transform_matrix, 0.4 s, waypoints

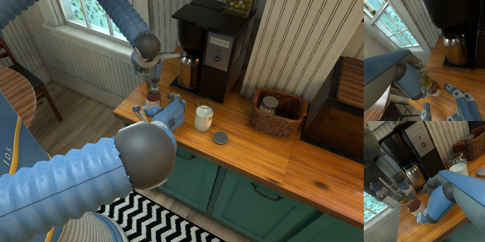R 596 317 991, -15 88 -46, 98 17 0, 90, tips 27 17 198, 42 133 200, 11 133 199, -19 64 107. L 583 384 1058, 0 0 -100, 0 -100 0, 52, tips 26 -35 198, 42 -113 199, 11 -113 199, -18 -68 94. Camera 449 -438 1768, 21 62 -76, 96 -29 3
right matrix: -0.083 0.985 -0.154 0.596 0.451 0.175 0.875 0.317 0.889 0.003 -0.458 0.991; gripper: 0.090; thumb: 0.027 0.017 0.198; index: 0.042 0.133 0.200; middle: 0.011 0.133 0.199; ring: -0.019 0.064 0.107
left matrix: 1.000 0.000 0.005 0.583 0.000 -1.000 0.000 0.384 0.005 0.000 -1.000 1.058; gripper: 0.052; thumb: 0.026 -0.035 0.198; index: 0.042 -0.113 0.199; middle: 0.011 -0.113 0.199; ring: -0.018 -0.068 0.094

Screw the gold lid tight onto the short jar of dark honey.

right matrix: -0.084 0.985 -0.149 0.594 0.452 0.171 0.876 0.338 0.888 0.006 -0.459 0.982; thumb: 0.027 0.016 0.198; middle: 0.012 0.132 0.199; ring: -0.019 0.064 0.106
left matrix: 1.000 -0.006 0.008 0.584 -0.006 -1.000 0.001 0.383 0.008 -0.001 -1.000 1.058; gripper: 0.038; thumb: 0.026 -0.039 0.198; index: 0.041 -0.112 0.200; middle: 0.011 -0.111 0.198
